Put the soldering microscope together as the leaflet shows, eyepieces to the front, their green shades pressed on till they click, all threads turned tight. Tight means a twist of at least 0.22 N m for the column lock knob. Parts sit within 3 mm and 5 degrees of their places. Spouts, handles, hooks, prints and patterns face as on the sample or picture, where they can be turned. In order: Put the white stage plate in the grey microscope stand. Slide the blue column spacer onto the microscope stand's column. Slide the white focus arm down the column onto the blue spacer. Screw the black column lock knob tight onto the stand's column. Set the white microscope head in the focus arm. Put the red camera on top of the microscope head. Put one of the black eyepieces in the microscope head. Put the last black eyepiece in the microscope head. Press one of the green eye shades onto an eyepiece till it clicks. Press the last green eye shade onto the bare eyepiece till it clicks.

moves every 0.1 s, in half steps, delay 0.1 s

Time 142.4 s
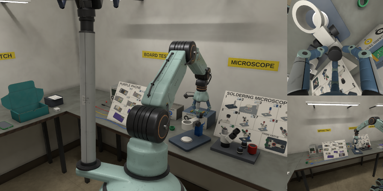C518 R582627562499600501543500590045t500470647i526515647m474515647e541527495

R500500500500386498500
R498500500502384498500
R498500500500386500500
R500500500500384500500
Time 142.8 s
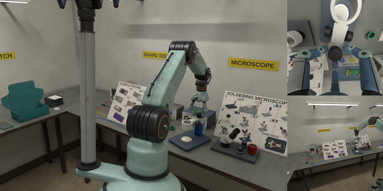C518 R582627562500600501460499591045t500470647i526515647m474515647e541527495

R502500500500384500500
R500500500500386500500
R500500500500386498500
R500500500500386498500
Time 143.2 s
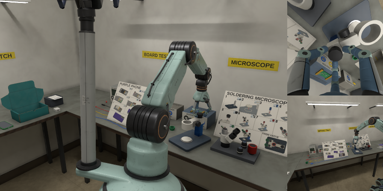C518 R582627562499600501404499529045t500470647i526515647m474515647e541527495

R500500500500388500500
R500500500500404500500
R500500500502426500500
R500500500500458500500
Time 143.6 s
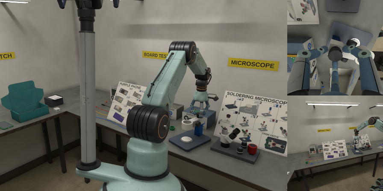C518 R582627562499600501411500455045t500470647i526515647m474515647e541527495

hold
hold
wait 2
Rt500505500i496497500m505497500
hold
